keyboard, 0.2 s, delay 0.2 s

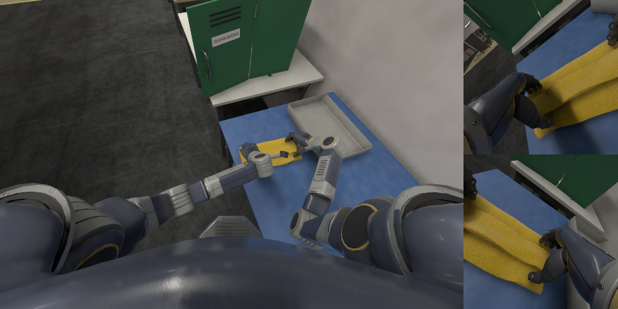R 303 680 399, -11 99 4, -27 -6 96, 74, tips 15 2 124, 21 91 126, 4 91 125, -12 92 122, -27 93 108. L 101 681 345, 6 99 9, 28 7 -96, 73, tips 15 -3 124, 21 -91 125, 4 -91 125, -13 -92 121, -27 -93 108. Base. Head 0 62. Camera 716, 0 88 47, 100 0 0

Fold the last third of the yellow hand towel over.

R> d1 f6 L> f6
